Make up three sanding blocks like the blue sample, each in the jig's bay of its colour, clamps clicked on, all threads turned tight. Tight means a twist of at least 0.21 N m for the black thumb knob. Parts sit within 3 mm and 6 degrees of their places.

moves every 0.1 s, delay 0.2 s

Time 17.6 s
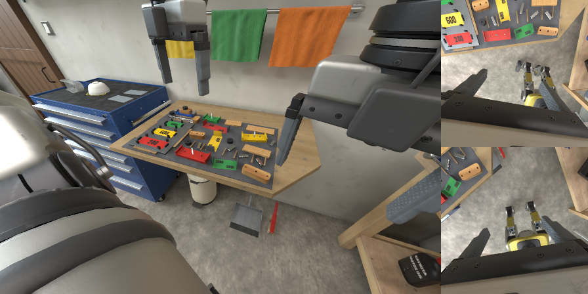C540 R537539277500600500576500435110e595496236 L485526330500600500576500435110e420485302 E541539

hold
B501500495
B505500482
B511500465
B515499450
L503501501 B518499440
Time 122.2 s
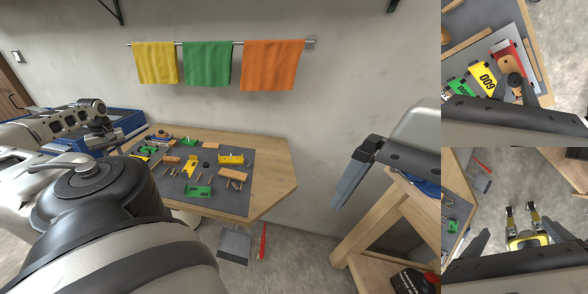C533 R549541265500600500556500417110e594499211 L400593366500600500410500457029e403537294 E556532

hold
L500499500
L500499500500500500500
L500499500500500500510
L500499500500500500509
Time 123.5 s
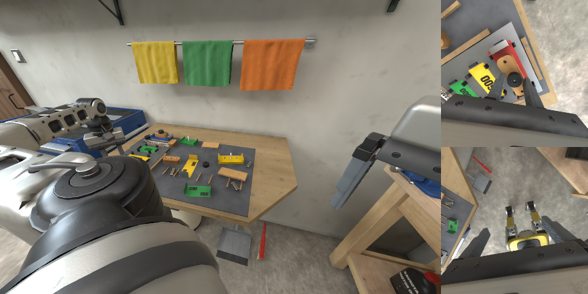C533 R549541266500600500556500417110e594499211 L400593366500600500430500428038e403538294 E556532

L500500500500444500500
L500500500500445500500e500502499
Re499497499 L500500500500445500500
L500500500500444500500e500503499
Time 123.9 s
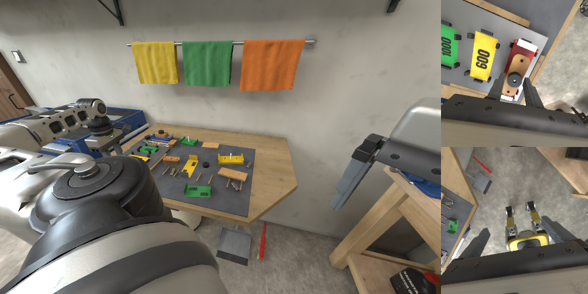C533 R549541265500600500556500417110e594499211 L400593366500600500496500400038e403538294 E556532

L500500500500444500500
L500500500500445499500
L500499500500445499500e501503500
L500500500500444500500
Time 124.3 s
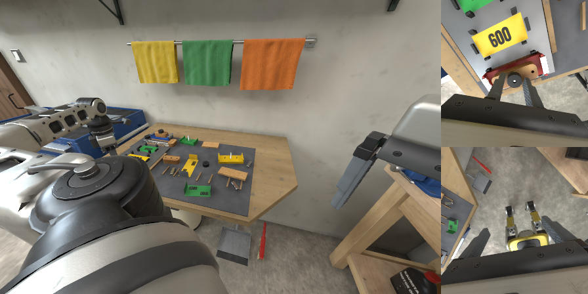C533 R549540265500600500556500417110e594498210 L400592366499600500571501430038e403538294 E556532

L500501500500444500500
L500501500500444500500
L500500500500444500500
L500500500500445500500
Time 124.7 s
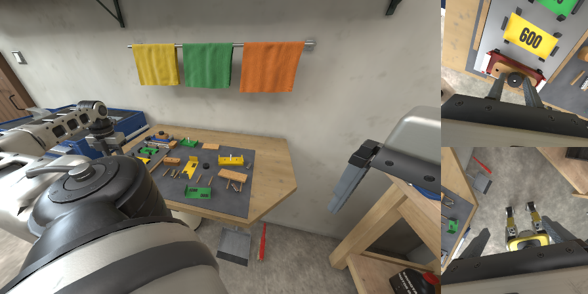C533 R549543266500600500556500417110e595499211 L400595366500600501599500516038e403542294 E556532

L500500500500445500500e500504499
L501500500500445500500
L501499500500444500500
L500499500500444500500e501505500
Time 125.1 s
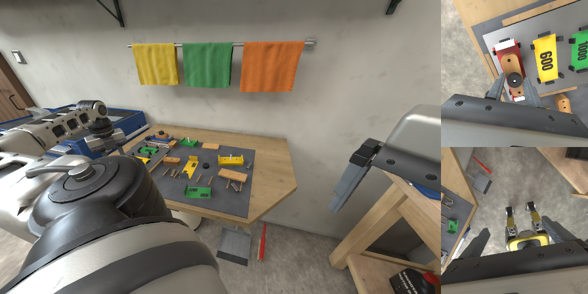C533 R549542266500600500556500417110e594499211 L400594366500600500563500578038e403542294 E556532

L499500500500444500500
L500501500501445500500
L500501500501445500500
L500500500500444500500
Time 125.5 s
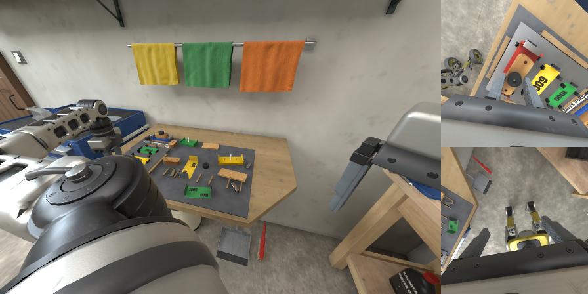C533 R549542266500600500556500417110e594499211 L400594366499600500484500599038e403544294 E556532

L500499500500457500500
L500500500500479500500
hold
L500500500
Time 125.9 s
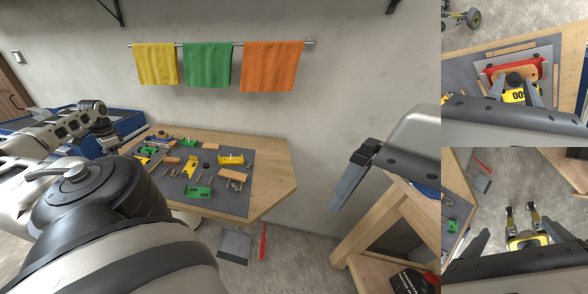C533 R549543265500600500556500417110e594499211 L400594366499600500421499561038e403545294 E556532

hold
L500500500500500500485
L500500500
hold
hold
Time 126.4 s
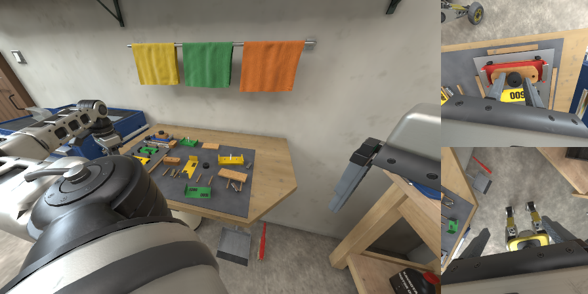C533 R549543266500600500556500417110e594499211 L400594366499600500418499557029e403545294 E556532

L500500500500512500500
L500500500500533500493
L500500500500547500504e499498499
L500500500500552500500
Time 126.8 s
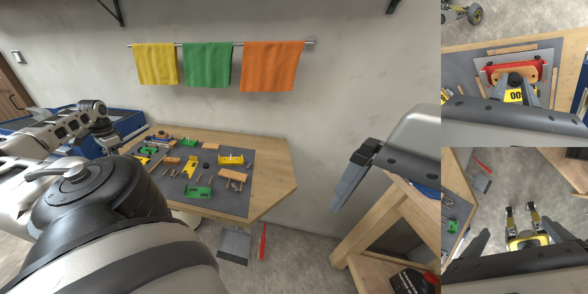C533 R549543265500600500556500417110e594499211 L400594366499600500422499562029e403544294 E556532

L500500500500553500500
L500500500500553500500
L500500500500552500500
L500500500500552500500e500499499
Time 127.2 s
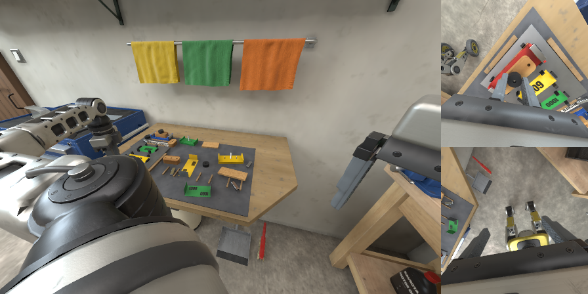C533 R549541265500600500556500417110e594498210 L400593366500600500484500599029e403542294 E556532

L500500500500552500500
L500500500500553500500
L500500500500553500500
L500500500500552500500
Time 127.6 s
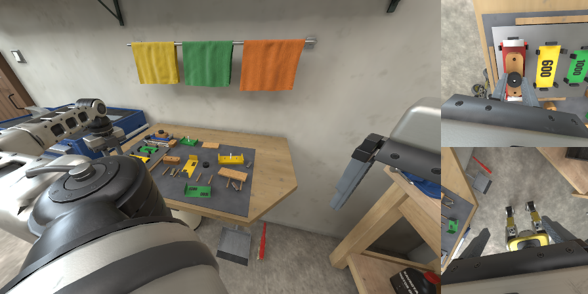C533 R549541266500600500556500417110e594498211 L400593366500600501559499581029e403541293 E556532

L500499500500552500500e500499500
L500499500500553501500
L500500500500553501500
L500500500500553500500
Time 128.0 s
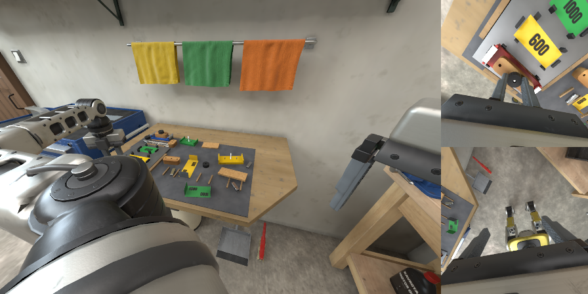C533 R549541265500600500556500417110e594498211 L400593366500600501599500516029e403540294 E556532

L500500500500552500500e500500501
L500499500500552501500
L500499500500553501500
L500500500500553500500
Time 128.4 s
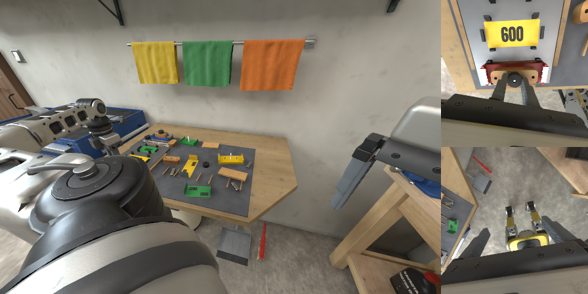C533 R549541265500600500556500417110e594498210 L400593366500600500575500433029e403539294 E556532

L500500500500553500500
L500499500500553500500
L500499500500553500500e500501499
L500500500500553500500
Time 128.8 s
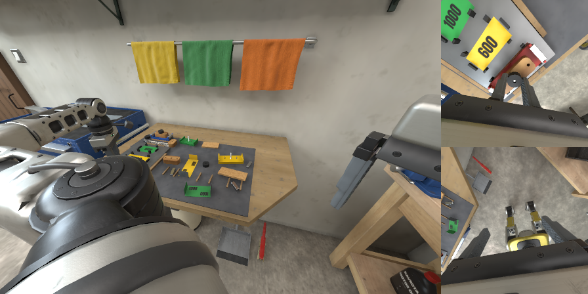C533 R549541265500600500556500417110e594498210 L400593366500600500506500400030e403537294 E556532

L500500500500554500500
L500500500500486500500
hold
hold
